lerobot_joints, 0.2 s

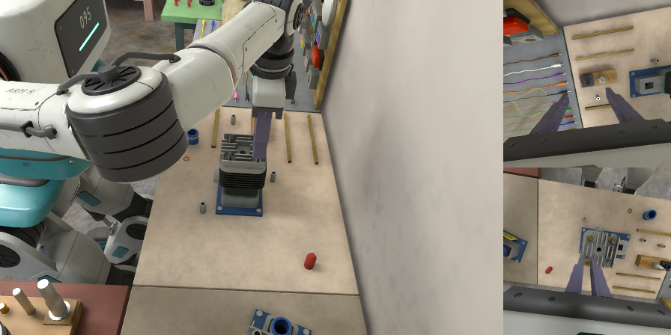R joints 109 26 -98 94 -73 89 -114, 459 -91 171, 0 0 -100, -1 100 0, 15. L joints 123 42 -122 102 -68 77 -129, 460 220 139, 0 0 -100, 0 -100 0, 86. Torso joints 278. Base. Camera 417 -621 644, 4 71 -70, 100 2 8
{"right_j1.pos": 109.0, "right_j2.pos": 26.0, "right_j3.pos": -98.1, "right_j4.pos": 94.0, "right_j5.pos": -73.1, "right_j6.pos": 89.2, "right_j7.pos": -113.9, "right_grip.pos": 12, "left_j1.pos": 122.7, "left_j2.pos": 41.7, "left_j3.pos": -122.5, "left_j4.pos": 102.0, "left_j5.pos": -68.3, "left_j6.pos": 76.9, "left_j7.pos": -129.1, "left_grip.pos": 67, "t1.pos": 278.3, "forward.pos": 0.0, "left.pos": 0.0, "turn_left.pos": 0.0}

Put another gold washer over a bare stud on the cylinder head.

{"right_j1.pos": 108.6, "right_j2.pos": 26.0, "right_j3.pos": -98.3, "right_j4.pos": 94.3, "right_j5.pos": -73.5, "right_j6.pos": 88.9, "right_j7.pos": -114.3, "right_grip.pos": 5, "left_j1.pos": 122.7, "left_j2.pos": 41.7, "left_j3.pos": -122.5, "left_j4.pos": 102.0, "left_j5.pos": -68.3, "left_j6.pos": 76.9, "left_j7.pos": -129.1, "left_grip.pos": 67, "t1.pos": 278.3, "forward.pos": 0.0, "left.pos": 0.0, "turn_left.pos": 0.0}
